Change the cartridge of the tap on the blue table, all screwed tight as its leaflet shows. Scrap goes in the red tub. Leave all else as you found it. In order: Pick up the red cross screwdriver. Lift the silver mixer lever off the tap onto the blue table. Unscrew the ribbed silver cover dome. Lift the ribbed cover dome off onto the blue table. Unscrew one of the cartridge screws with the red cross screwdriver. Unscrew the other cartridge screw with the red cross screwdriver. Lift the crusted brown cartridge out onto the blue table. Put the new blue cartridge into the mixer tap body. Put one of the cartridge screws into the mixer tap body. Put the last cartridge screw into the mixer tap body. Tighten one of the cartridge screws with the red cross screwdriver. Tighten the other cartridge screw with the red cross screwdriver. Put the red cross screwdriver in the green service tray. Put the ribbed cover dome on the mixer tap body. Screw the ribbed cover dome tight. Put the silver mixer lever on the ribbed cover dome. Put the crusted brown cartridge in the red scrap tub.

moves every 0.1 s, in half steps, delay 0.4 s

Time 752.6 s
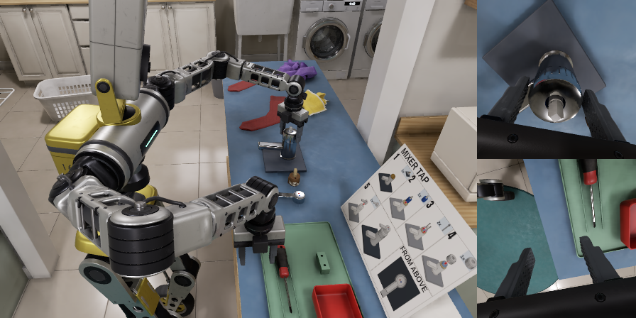C538 R508677379500600500600500507058e465594328 L547694533500600500568500427067e477627551

L500500500
hold
hold
L500500500500500500460
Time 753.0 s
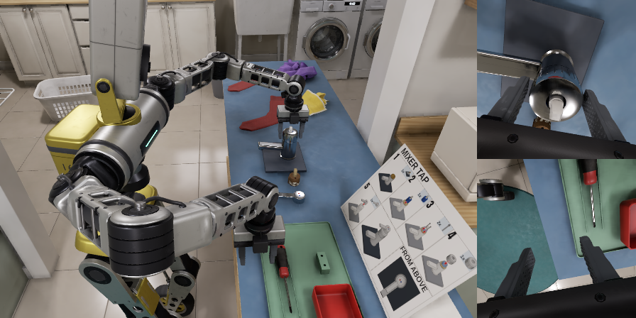C538 R508677379500600500600500507058e465594328 L547694533500600500599500510067e477628551

L500500500500500500460
L500500500500500500490
L500500500500500500490
L500500500500526500490
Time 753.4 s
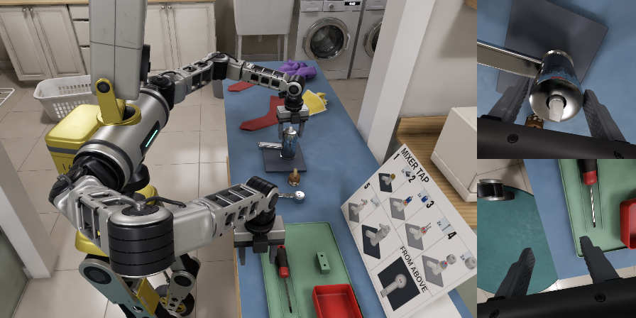C538 R508677379500600500600500507058e465594328 L547694533500600500599500516067e477628551

L500500500500572500500e500496500
L500500500500604500500
L501500499500614500500
L501500499500616500500
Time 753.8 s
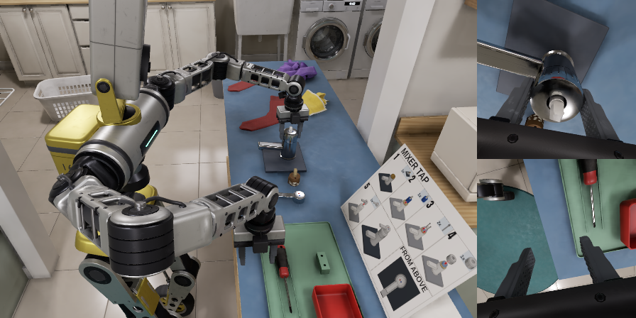C538 R508677379500600500600500507058e465594328 L546694533500600500599500514057e477628551

L503500500500616500500e500494500
L503500500500616500500
L503500500500616500500
L501500499500616500500
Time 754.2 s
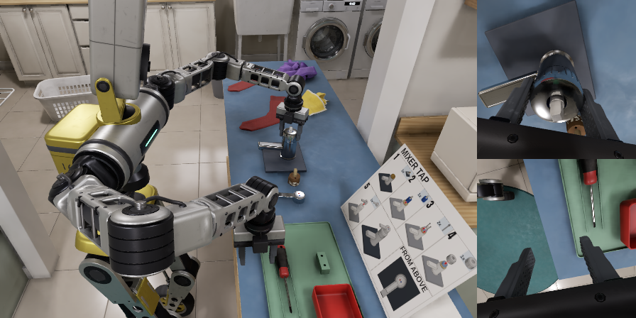C538 R508677379500600500600500507058e465594328 L546694534500600500583500444057e477628551

L501500499500616500500
L501500499500618500500
L503500497500618500500e500494500
L503500497500616500500
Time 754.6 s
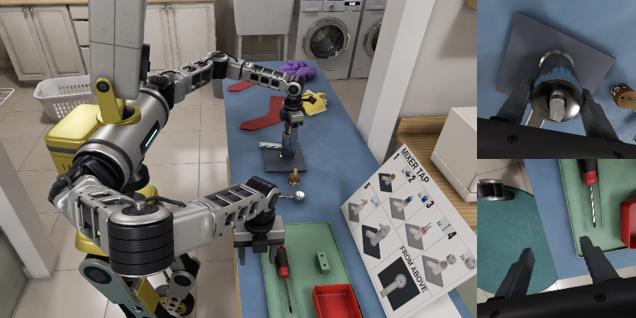C538 R508677379500600500600500507058e465594328 L546694534500600500512500401057e477627551

L503500497500616500500
L503500497500616500500
L503500497500616500500
L502500496500618500500
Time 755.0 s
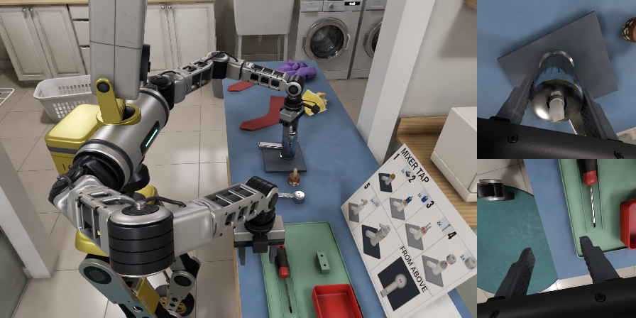C538 R508677379500600500600500507058e465594328 L546694534500600500433500426057e477627551

L502500496500618500500e500494500
L500500497500618500500
L500500497500618500500
L501500499499594499500
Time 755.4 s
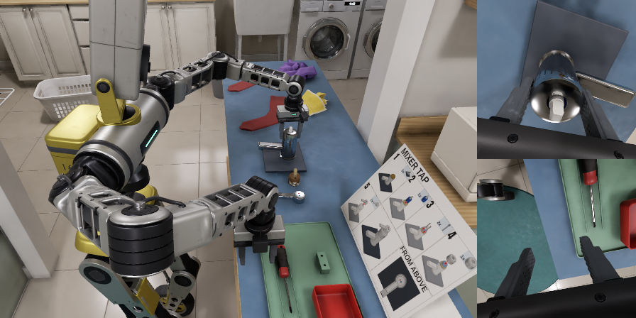C538 R508677379500600500600500507058e465594328 L546694534500600500400500501057e477628551

L501500499499550499500
hold
hold
L500500497500506500514
